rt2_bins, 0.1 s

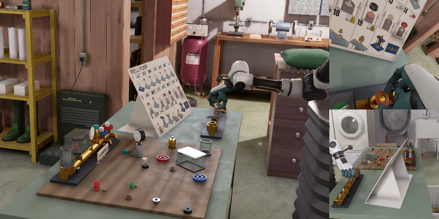R 439 -540 954, 0 0 -100, 69 -72 0, 12, tips 17 28 107, 17 65 108, 6 45 64, -10 43 56, -22 41 52. Base. Camera 496 1333 1482, 9 -96 -28, -99 -11 4

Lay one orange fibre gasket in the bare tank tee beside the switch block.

0 128 128 128 128 128 128 255 128 128 128 128 128 128 128 128 128 128 128 128 128 128 128 128 128 128
